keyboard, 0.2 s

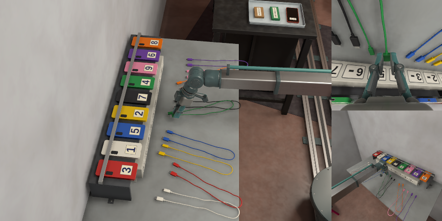R 51 1384 1209, -34 94 -5, 15 0 -99, 15. Base. Camera 1434, 0 75 66, 100 0 0

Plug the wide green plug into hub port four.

> a20 r16 s13 e5 x15
